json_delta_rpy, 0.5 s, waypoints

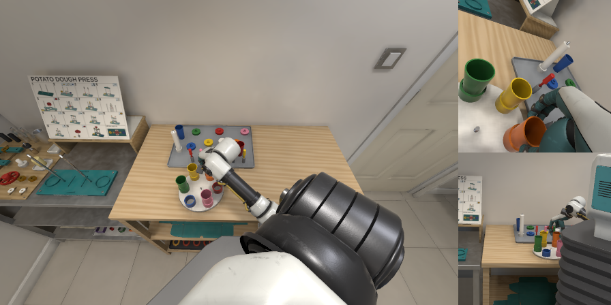R 422 -296 86, 0 0 -100, 100 0 0, 38, tips 15 18 124, 24 70 125, 6 72 125, -10 43 56, -22 42 51. Base. Head -44 50. Camera 46 -58 710, 46 -45 -76, -70 -72 0

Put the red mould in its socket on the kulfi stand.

{"arm": {"position": {"x": 3.9, "y": -24.7, "z": 30.0}, "rotation": {"roll": 0.3, "pitch": 0.4, "yaw": 0.0}, "grip": 0.59, "thumb": {"thumb_x": -0.1, "thumb_y": -7.1, "thumb_z": 0.0}, "index": {"index_x": 0.0, "index_y": 13.0, "index_z": 0.0}, "middle": {"middle_x": 0.0, "middle_y": 11.0, "middle_z": 0.0}, "ring": {"ring_x": 0.1, "ring_y": -2.7, "ring_z": 4.9}, "little": {"little_x": 1.1, "little_y": -2.4, "little_z": 4.3}}, "base": {"forward": 0.0, "left": -0.5, "turn_left": 0.0}, "head": {"pan": 0.5, "tilt": -0.4}}
